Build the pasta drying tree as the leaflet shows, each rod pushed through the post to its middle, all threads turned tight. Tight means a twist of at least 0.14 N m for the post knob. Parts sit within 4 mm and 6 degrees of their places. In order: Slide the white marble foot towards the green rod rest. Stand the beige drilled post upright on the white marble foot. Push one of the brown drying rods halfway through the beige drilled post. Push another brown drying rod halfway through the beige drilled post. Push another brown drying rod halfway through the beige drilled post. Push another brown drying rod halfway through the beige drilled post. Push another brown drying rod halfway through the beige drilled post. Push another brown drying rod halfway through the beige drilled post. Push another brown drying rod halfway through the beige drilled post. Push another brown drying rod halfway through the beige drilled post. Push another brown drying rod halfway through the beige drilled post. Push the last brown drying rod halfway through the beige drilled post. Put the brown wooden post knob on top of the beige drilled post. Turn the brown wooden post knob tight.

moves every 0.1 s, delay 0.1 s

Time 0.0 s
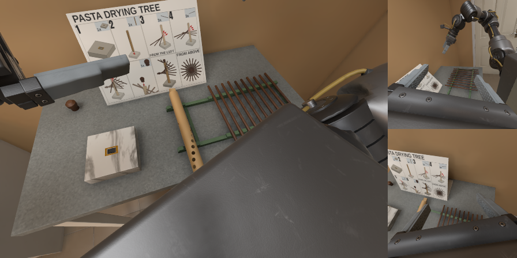C558 R538536375459573555573491568110e621502314 L474520298576517562552541425110e365533248 E463558

hold
R500499500 L500498500
R500495500e500495500 L500495500e500495500
R500490500e500490500 L500490500e500490500
R500485499e500485500 L500485499e500485500
R500481499e500481500 L500481499e500481500
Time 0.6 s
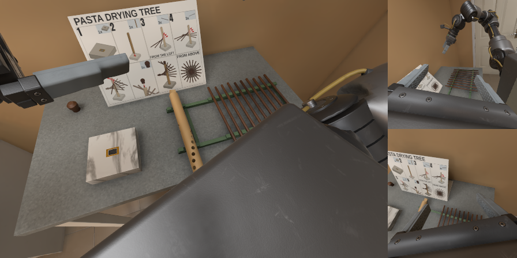C558 R538535375459573554573491567110e621502314 L474520299576517562552541425110e365534248 E463558

R500476500e500477499 L500477499e500477500
R500472500e499474498 L500472500e501473500
R500474500e499476499 L500474500e501475500
R500477500e500478500 L500477500e500477500
R500479500e500478500 L500479500e500479500
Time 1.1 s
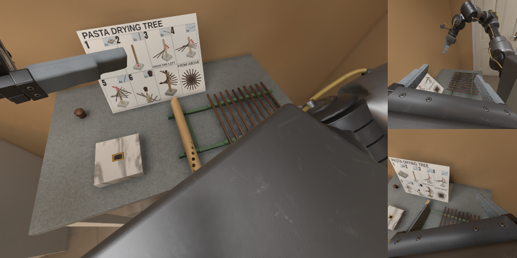C558 R538534375459573555573491567110e621500313 L474518298576517562552541425110e366532248 E463558

R500479500e500478500 L500478500e500479500
R500477500e500478500 L500478500e500478500
R500477499e500478500 L500477500e500477500
R500478499e500478500 L500478500e500478500
R500478500e500478500 L500479499e500479500
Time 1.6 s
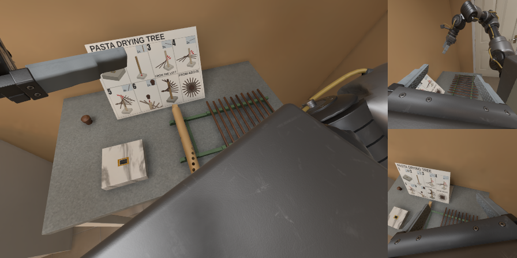C558 R538534375459573555573491567110e621500313 L474518299576517562552541425110e366532247 E463558

R500479500e500479501 L500480499e500480500
R500478500e500478501 L500478500e500478500
R500478500e500478500 L500477500e500477500
R500477500e500477500 L500477500e500477500
R500477499e500477500 L500477500e500478500
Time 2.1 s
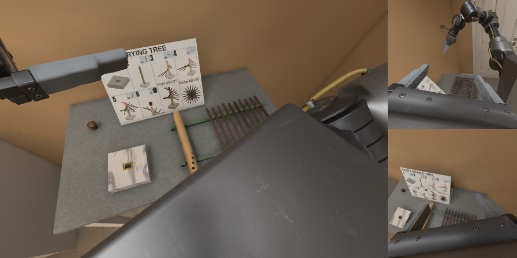C558 R539534375459573554573491567110e621502313 L474518298576517562552541425110e366533248 E463558

R500477499e500477500 L500478500e500478500
R499478500e500478500 L500478500e500478500
R499479500e500479501 L500479500e500479500
R500478500e500478500 L499477500e500478500
R500478500e500478500 L500478499e500478500
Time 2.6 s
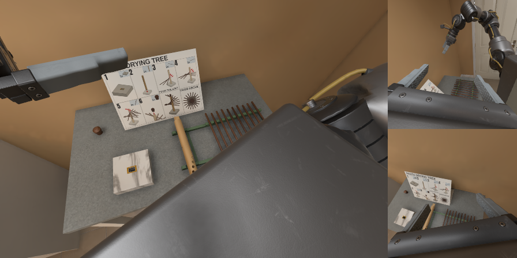C558 R538534375459573554573491568110e621502313 L474519299576517562552541425110e366533248 E463558

R500478500e500479500 L500478499e500478500
R500480500e500480500 L500480499e500480500
R500483500e501482501 L500483500e500482500
R500487500e502485503 L500487500e499486500
R500492500e501490502 L500492500
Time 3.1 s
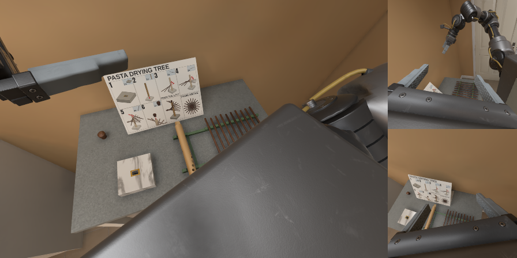C558 R538535375459573555573491568110e621502314 L474519298576517562552541425110e365533248 E463558

R500497500
L500499500
hold
hold
hold
B498500498
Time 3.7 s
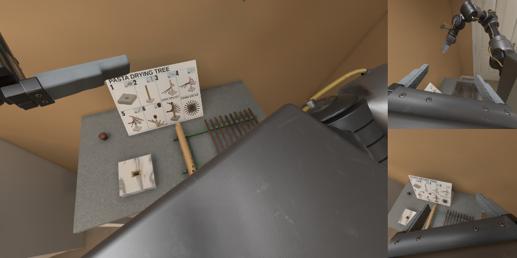C558 R538536375459573555573491567110e621501314 L474520298576517562552541425110e365533248 E463558

B490500487
B478501469
R505498496 B466501452
R510497493 L509497494 B458502443
B454503438
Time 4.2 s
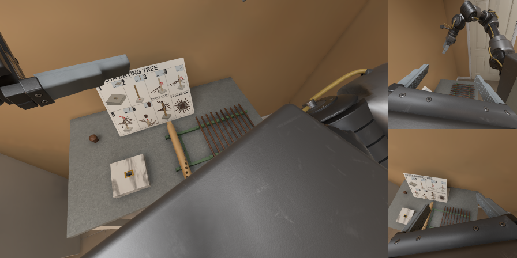C558 R539536375460574554573490567110e623501312 L474521298576517562552540425110e367533246 E463558

B458502442
B465502454
B477501471
R489501505 B490500488
R491501505 L492502504
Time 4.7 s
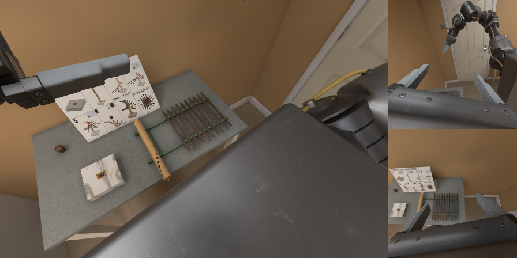C558 R539536375459573555573491568110e621502314 L474520299576518563552542425110e364533249 E463558

hold
hold
hold
L504498496
hold
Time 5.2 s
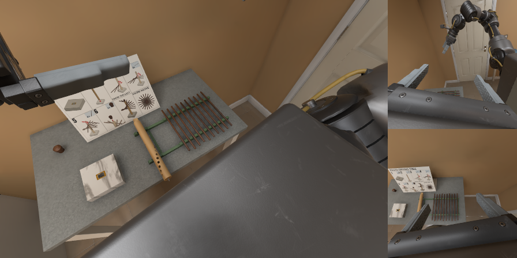C558 R538536375459573554573491567110e622501313 L474520298576517562552541425110e366533247 E463558

hold
hold
hold
R501501499500500500491
R503505497498500502500
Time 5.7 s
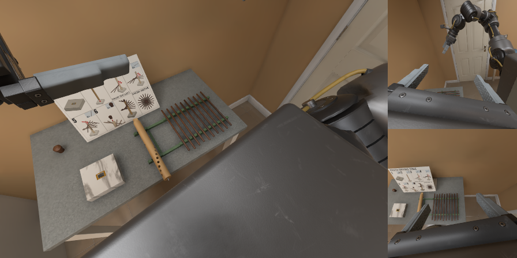C558 R538536375459573554573491567110e622501313 L474520298576517562552541425110e366533247 E463558

R503511495496499503472
R502521493493497506500
R499531492491495508482e514544515
R493538491489492509500e512548517
R487541489488489508500e508543515
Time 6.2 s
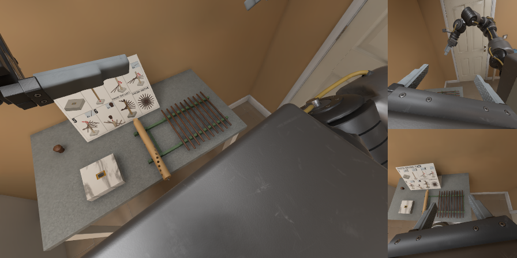C558 R539544373451574546571502571073e626514318 L474520298576517562552541425110e365533248 E463558

R478539489489486507500e501537519
R470536491491484506500
R464533493493483505500
R462532495494483504500e473555548
R459531496494483504500e461569556
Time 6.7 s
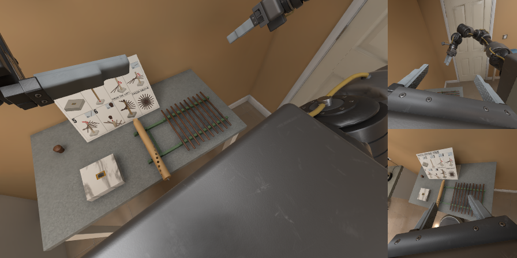C558 R527564368434573518550523584073e625534330 L474520298576517562552541425110e365533248 E463558

R456531497495483504500e457558547
R454531496496483504500e461536535
R453530493497483504500e465523527
R452528490497484504500e464522524
R452528490498486504500e459527523
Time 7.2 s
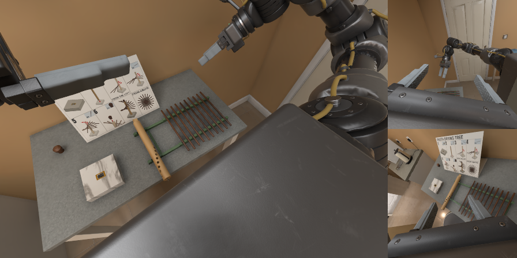C558 R504580365428569490520534592073e605559351 L474520298576517562552541425110e365533247 E463558

R452529491498488504500
R453530491497488504500
R454530489498489504500
R455529485499490504500
R455528482499491503500
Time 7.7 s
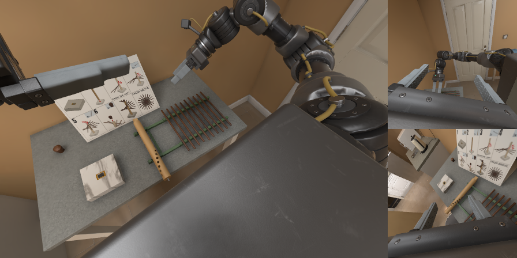C558 R481594361428563471497538592073e583573361 L474520298576517563552541425110e365533247 E463558

R455528481499492503500
R455529481500492503500
R456530480500492503500
R457529480500493503500
R458530478501494502500
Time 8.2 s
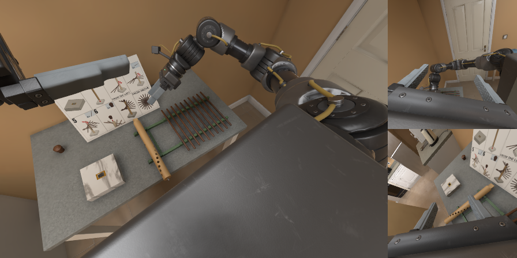C558 R456610351431558458478539589073e561586363 L474520298576517563552541425110e365533248 E463558

R459530476502494502500
R460530474503494502500
R461531474504495502500
R461531474505496501500
R462531474505495501500
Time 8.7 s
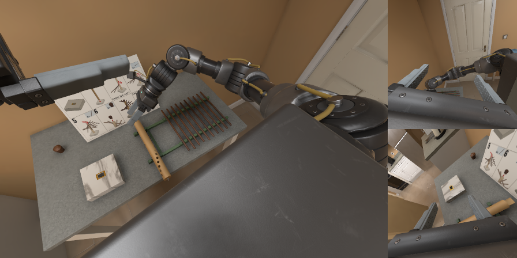C558 R434626338434558452467535587073e539595359 L474520298576517562552541425110e365533248 E463558

R462531473506495502500
R462532473507495503500
R462531473510494503500
R462531473512494503500
R463531474513494504500
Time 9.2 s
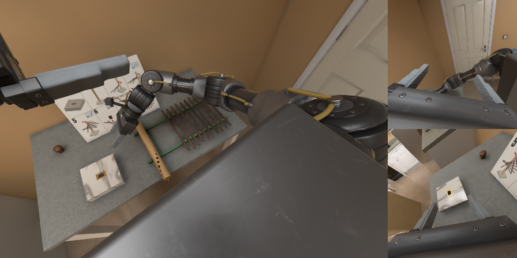C558 R414643324437561452456523587073e519600351 L474520298576517562552541425110e365533248 E463558

R465533474513494504500
R467532477512495504500
R473530482509497503500
R481527488506498502500
R489522492
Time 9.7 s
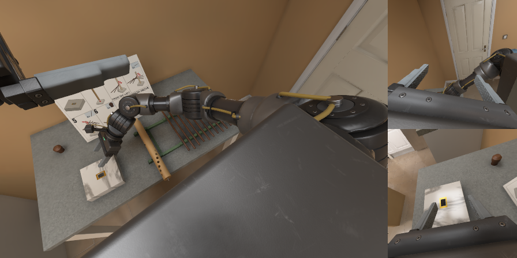C558 R397659311438566458447503585073e501603339 L474520298576517562552541425110e366533248 E463558

R495514496
R499506500501501500500
R500502500
hold
hold
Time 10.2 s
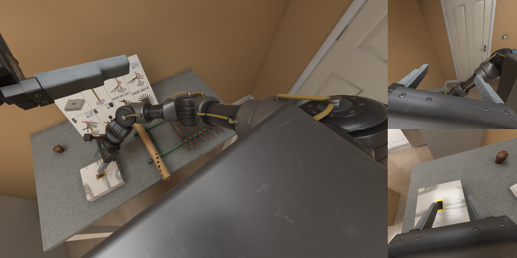C558 R393666309437567460446500584073e497604335 L474520298576517562552541425110e365533248 E463558

R498502499
R495506497
R492510495500501500500
R491513494
R494514494499501500500
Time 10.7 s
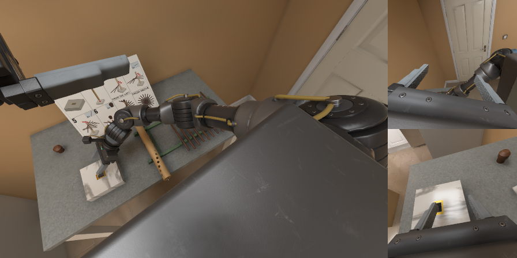C558 R391669307437567461447500585073e495604332 L474520298576517562552541425110e365533248 E463558

R497513497
R499510499
R500507500
R500504500
hold
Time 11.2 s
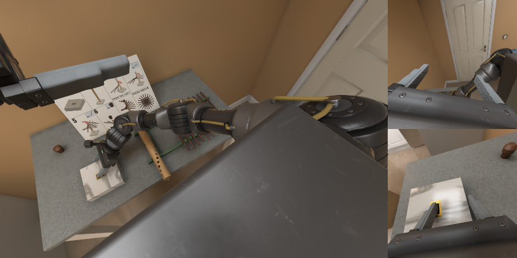C558 R390674306437567460447501585073e492605328 L474520298576517562552541425110e365533248 E463558

R500500500
R500500500500500500460
R501500500500500500460
R500500500500500500460
R500500500500500500460
R501500500500500500490
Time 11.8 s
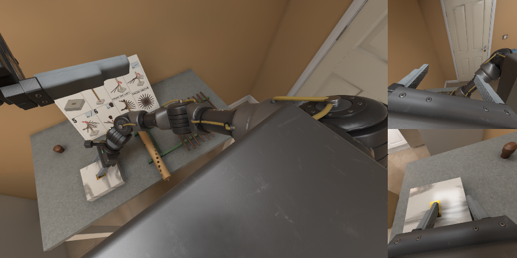C558 R390675306437567461447500585066e492605328 L474520298576517562552541425110e365533248 E463558

R501500500500500500490
R501500500500500500490
hold
hold
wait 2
R501500501500502500500
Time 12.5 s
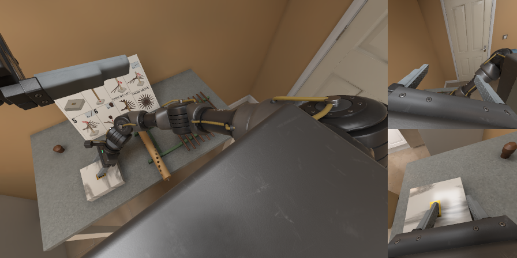C558 R390675306437567461448500585066e492605328 L474520298576517562552541425110e365533248 E463558

R502500503500504500500
R504500506500508500500
R507500510500512500500
R509500514500516499500e527520504
R510500517501518499500
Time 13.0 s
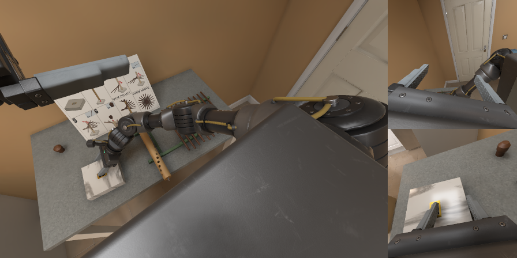C558 R391675308434566465453500588067e496608329 L474520298576517562552541425110e366533248 E463558

R510500518500520499500
R510500519500520500500
R510500518500520500500
R510500519501520500500
R509500518501519500500
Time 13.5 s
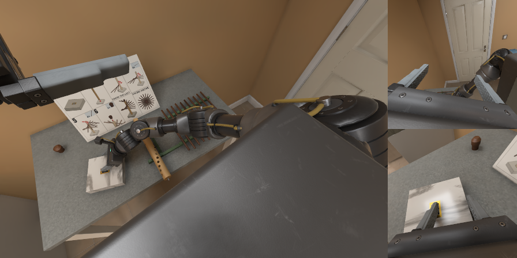C558 R395675314427567483478501597067e508616330 L474520298576517562552541425110e366533248 E463558

R509500518500520500500
R510500518500521499500
R510500518500520500500
R509500515500519500500
R508500513500519500500
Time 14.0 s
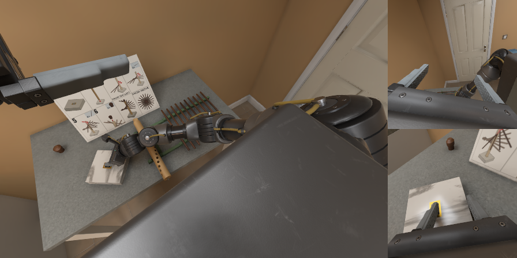C558 R400675321426567506509500600067e516622328 L474520298576517562552541425110e365533248 E463558

R509500512500519500500
R509500512500518500500
R509500511500518500500
R508500511500518500500
R508500510500518500500
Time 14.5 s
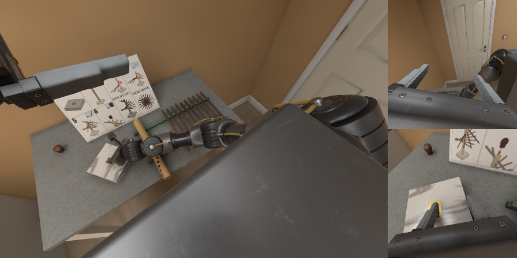C558 R405675326430567525534500594067e519626324 L474520298576517562552541425110e365533248 E463558

R508500510500518500500
R509500510500519500500e492503490
R508500509500518500500
R507500508500516500500
R508500509501515500500
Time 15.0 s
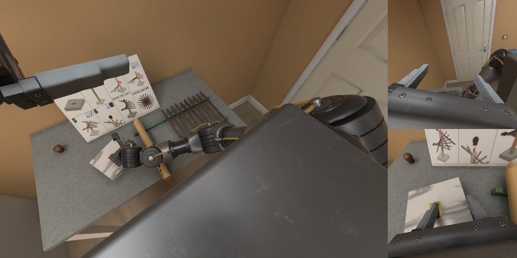C558 R409675330440567543559501581067e518627321 L474520298576517562552541425110e366533248 E463558

R507501509501514499500
R506501508501511498500
R504501507501508498500
hold
hold
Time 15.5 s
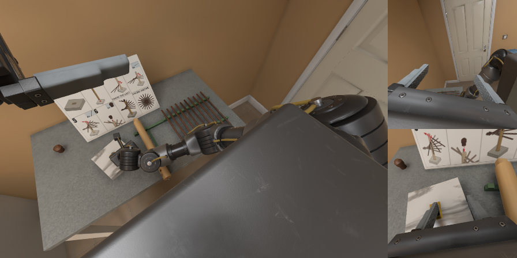C558 R410674331445567550568501573068e515627320 L474520298576517562552541425110e366533248 E463558

R500500501500500500500
hold
hold
hold
R500500500500500500500
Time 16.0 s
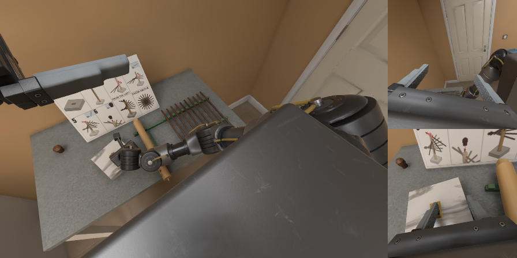C558 R410674330444567548566501575067e516627320 L474520298576517562552541425110e365533248 E463558

hold
hold
hold
R499500501500502500510
R499500501500502500505
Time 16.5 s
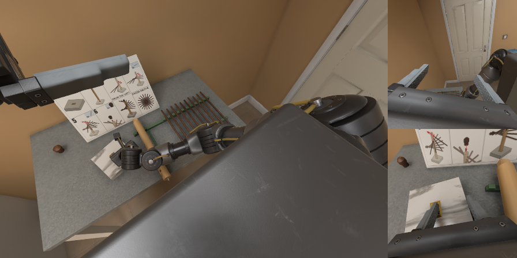C558 R410674330443567547565501576067e516627320 L474520298576517562552541425110e365533248 E463558

hold
hold
hold
hold
hold
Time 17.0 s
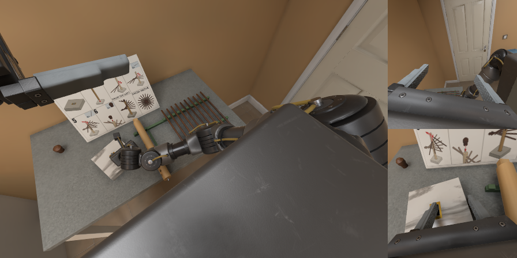C558 R410674330443567548566502575072e516627320 L474520298576517562552541425110e365533248 E463558

hold
hold
R501497502
R501493504
R502484503
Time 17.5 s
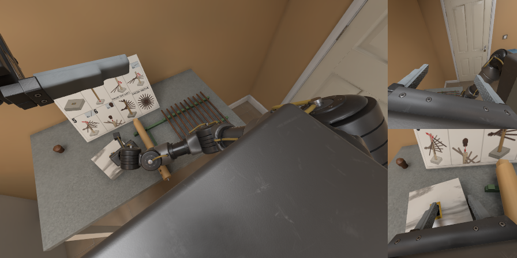C558 R410674331444567548566502575072e516627320 L474520298576517562552541425110e365533248 E463558

R504474501500500500494
R512466502500498500500
R520464505501495500484
R529464510501491501500
R535467515500489501495e550513501
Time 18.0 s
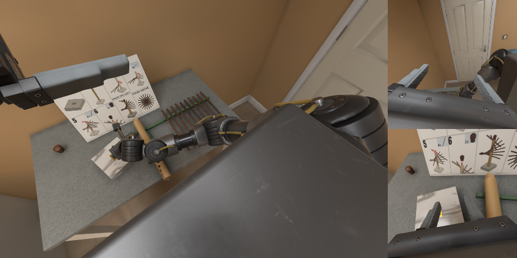C558 R416659333441567546562501578056e522625327 L474520298576517562552541425110e366533248 E463558

R537470517501489501500e550519486
R534474515501489501500e540521474
R531477514501490501500e526520468
R530480514501491501500e512516472
R528482513501492500500e505504495
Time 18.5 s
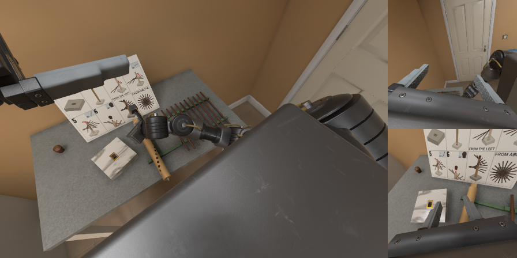C558 R433644341432565535546501589051e542633320 L474520298576517562552541425110e365533248 E463558

R524486511501493500500e505492516
R518490510500494500500e506489521
R511495506
R505498502
hold
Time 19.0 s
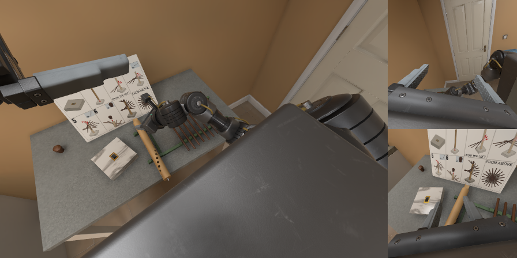C558 R443638345429564529538500593051e545632322 L474520298576517562552541425110e365533247 E463558

R499500498500500499500
hold
hold
B499500498
B496500490
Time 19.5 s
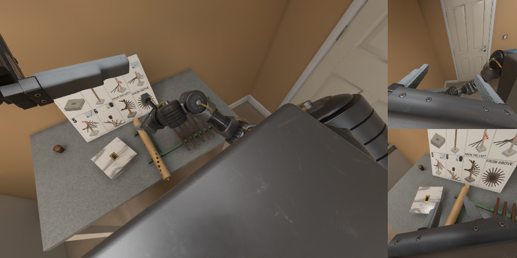C558 R443638345429564529538500593051e545631324 L474520298576517562552541425110e365533248 E463558

B489500475
R502499500 B481501458
L505499498 B475501443
B472502434
B470502430
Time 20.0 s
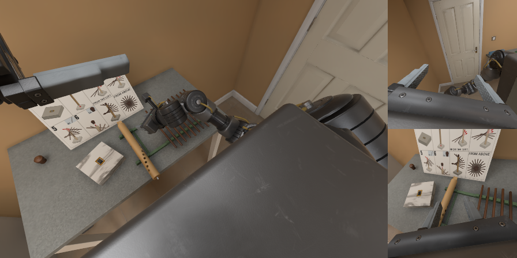C558 R444638345429565529538500593051e542631326 L474520298576517562552541425110e364533246 E463558

R500500500 B468502429
L498500499 B470502435
B475502443
L499500499 B481501457
B488501474
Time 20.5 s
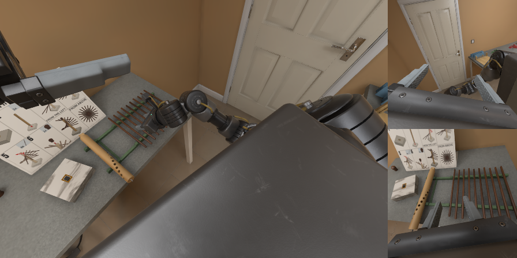C558 R443638345429564529538500593051e545631324 L474520299576517562552541425110e365533248 E463558

R497501501
R495501500 L494500501
L495500500
hold
hold
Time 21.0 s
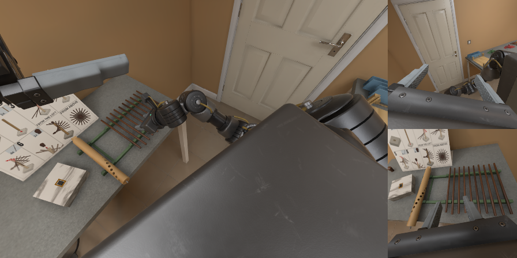C558 R443638345429565529538500593051e546631324 L474520298576517562552541425110e366533247 E463558

hold
hold
hold
R499501500
hold
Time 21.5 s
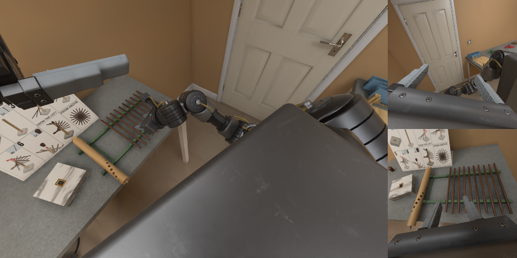C558 R443638345429564529538500593051e545631324 L474520298576517562552541425110e365533247 E463558

hold
R501499500 E510498
E534492
E567485
E599478
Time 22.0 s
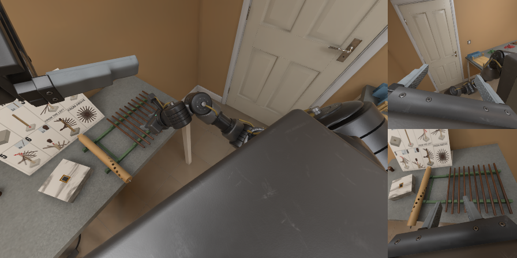C557 R452638349432564534545500589051e552631320 L479520300581517557546541421110e367534257 E467557

E619474
E624472
E611475
E582482
hold
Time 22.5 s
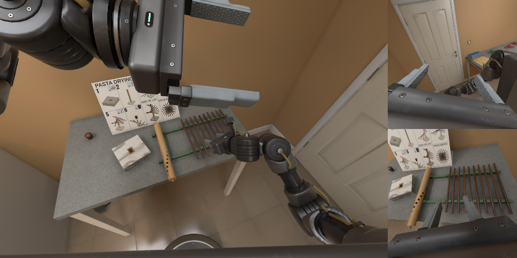C549 R525641353463564567587500549051e592634273 L520523298598517501494541409110e404536326 E501549

hold
hold
hold
hold
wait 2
L499503504499498500496
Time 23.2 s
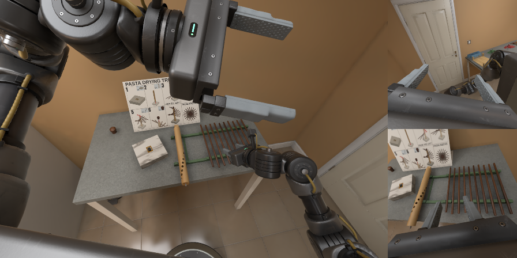C548 R539641349471564571592500538051e596634262 L528523295598517490484541410110e415536336 E508548

L499508509497496501485
L498515517495492502500
L497520524493488503486
L496525530491485504500
L496527533490484505486
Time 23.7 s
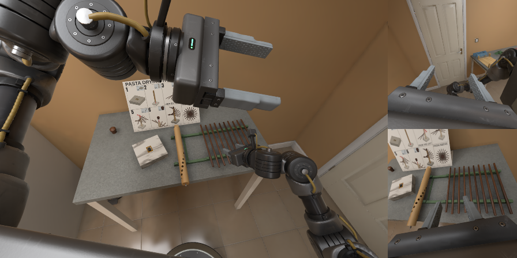C548 R539641349471564571592500538051e596634262 L527529301598519499493535406082e413538336 E508548

L496528534490484505500
L495528533491483504489
L494531533490483504500
L493533530490483505497
L490537528490483505500
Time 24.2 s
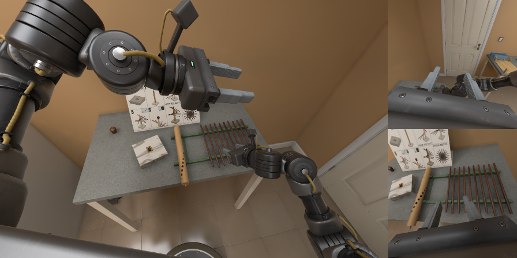C548 R539641349471564571592500538051e596634262 L525543318593528523518518403057e411540335 E508548

L488540524491483505500
L485543521490483505500
L484545520490483505500e503493500
L484546520490483504500e502489499
L484545519490484504500e505487499
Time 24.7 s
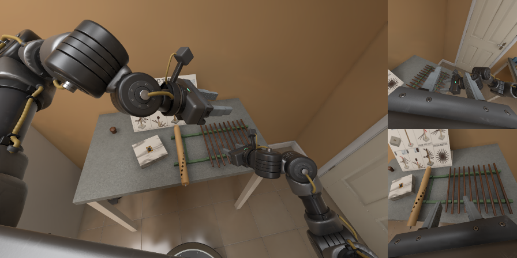C548 R539641349471564571592500538051e596634262 L517567332578543544548502413054e412540336 E508548

L483545518490484505500e509488500
L483546519490483505500e512488501
L483547519490483505500e516492502
L483546518490483505500e516497503
L483546518490483505500e518498503
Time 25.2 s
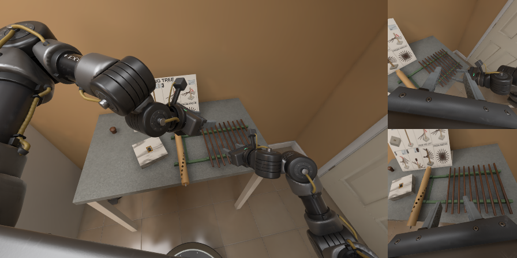C548 R539641349471564571592500538051e596634262 L510589341562556555570493429054e416536336 E508548

L482546518490483505500e516501503
L482546518490483505500
L483546517490483505500
L483545516490484505500
L482546516490484505500
